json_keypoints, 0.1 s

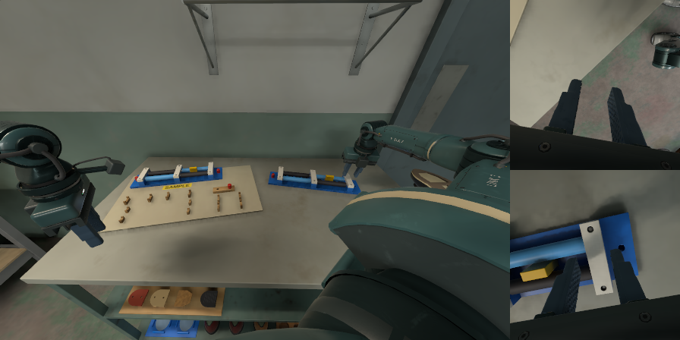R 282 -738 872, 13 -15 -98, -77 -63 0, 34. L 486 58 970, 0 1 -100, -99 16 0, 30. Base. Head -40 34. Camera 97 -57 1287, 63 -53 -56, -65 -76 0
{"right": {"points": [267.0, -720.7, 989.9, 303.0, -721.3, 872.3, 261.2, -755.5, 872.0]}, "left": {"points": [485.6, 56.6, 1090.4, 460.9, 61.6, 970.5, 510.5, 53.6, 970.4]}, "base": [0.0, 0.0, 0.000], "head": [-0.701, 0.600]}

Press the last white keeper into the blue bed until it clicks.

{"right": {"points": [264.5, -717.5, 973.3, 300.9, -719.4, 855.8, 259.0, -753.5, 855.8]}, "left": {"points": [485.5, 56.6, 1090.4, 460.8, 61.6, 970.4, 510.4, 53.6, 970.4]}, "head": [-0.700, 0.600]}
